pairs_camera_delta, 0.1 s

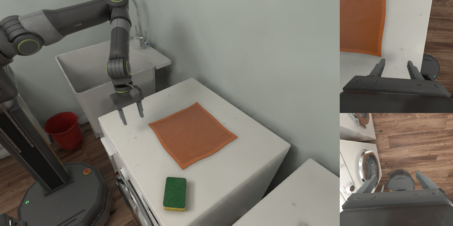R -361 323 458, 5 74 67, -83 40 -39, 110. L -147 20 816, 14 82 55, -84 39 -37, 63. Camera 627, -5 -74 -67

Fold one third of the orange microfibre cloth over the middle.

R: position x=+0 y=+0 z=+0 rotation rx=+0.0 ry=+0.0 rz=-0.1 | L: position x=+43 y=+13 z=+5 rotation rx=-5.5 ry=+3.1 rz=-1.6 grip=-33
